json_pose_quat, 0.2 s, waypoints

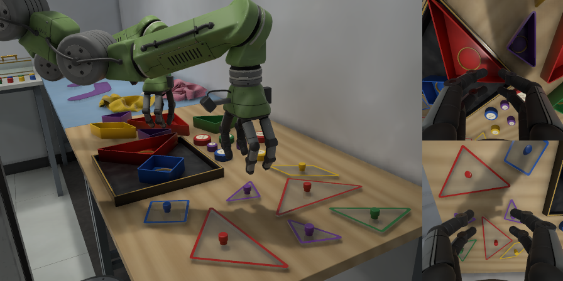R 411 -454 136, 0 0 -100, 0 100 0, 64, tips 18 -40 147, 18 40 147, -18 40 147, -18 -40 147. L 377 -19 96, -4 -6 -100, 71 70 -7, 18, tips 18 17 147, 18 -17 146, -18 -17 146, -18 17 146. Base. Camera 57 -1049 444, 39 84 -36, 90 -44 -5
{"right": {"position": [0.411, -0.454, 0.136], "rotation": [0.001, 0.000, -1.000, -0.001], "gripper": 0.064, "thumb": [0.018, -0.040, 0.147], "index": [0.018, 0.040, 0.147], "middle": [-0.018, 0.040, 0.147], "ring": [-0.018, -0.040, 0.147]}, "left": {"position": [0.377, -0.019, 0.096], "rotation": [0.009, -0.389, -0.921, 0.035], "gripper": 0.018, "thumb": [0.018, 0.017, 0.147], "index": [0.018, -0.017, 0.146], "middle": [-0.018, -0.017, 0.146], "ring": [-0.018, 0.017, 0.146]}, "base": [0.000, 0.000, 0.000]}

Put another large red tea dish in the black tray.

{"right": {"position": [0.411, -0.454, 0.135], "rotation": [0.000, 0.000, -1.000, 0.000], "gripper": 0.065}, "left": {"position": [0.392, 0.045, 0.094], "rotation": [0.005, -0.399, -0.917, 0.018], "thumb": [0.018, 0.017, 0.146], "index": [0.018, -0.017, 0.147], "middle": [-0.018, -0.017, 0.147], "ring": [-0.018, 0.018, 0.146]}}
